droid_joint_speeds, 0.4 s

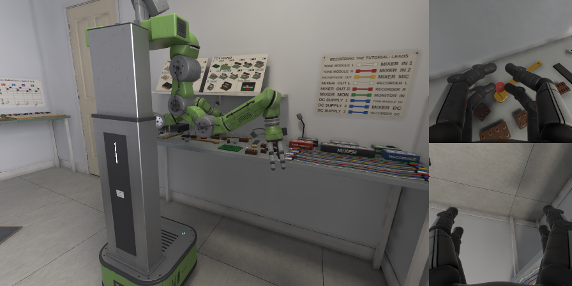R joints 92 -9 55 76 124 143 19, 63 -649 841, -1 -20 -98, 98 21 -5, 126, tips 18 -74 147, 18 74 147, -18 74 147, -18 -74 147. L joints -39 8 30 77 149 67 -94, 622 -184 911, 78 -39 -50, -44 -90 0, 12, tips 18 14 147, 18 -14 147, -18 -15 147, -18 14 147. Torso joints 627. Base. Camera -750 -740 1107, 88 41 -24, 42 -91 2

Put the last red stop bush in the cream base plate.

[0.00, 0.01, 0.00, 0.00, 0.00, 0.00, 0.00, 0.00, 0.000, 0.000, 0.000, 0.000, 0.000, 0.000, 0.000, 0.000, 0.000, 0.000, 0.000, 0.000, 0.00, 0.00, 0.00, 0.00, 0.00, 0.00, 0.00, 0.90, 0.000, 0.000, 0.000, 0.000, 0.000, 0.000, 0.000, 0.000, 0.000, 0.000, 0.000, 0.000, 0.000, -0.135, 0.286, 0.000]
